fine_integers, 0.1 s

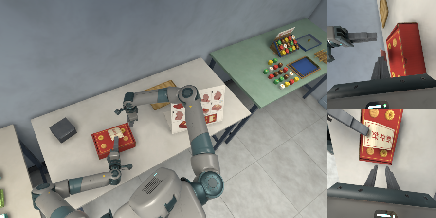R 665 -118 148, 0 0 -100, 100 1 0, 30. L 593 -1 139, 92 -33 -20, -21 -1 -98, 0. Base. Camera -33 137 1438, 46 -32 -83, -41 -90 12
66504,-11849,14779,-22119,-22309,-11,2951,59253,-139,13872,-12196,15983,-13843,14,0,0,0

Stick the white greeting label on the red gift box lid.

66510,-11874,14765,-22121,-22311,-7,2951,58920,-205,13872,-12150,16061,-13894,0,9,-10,-4
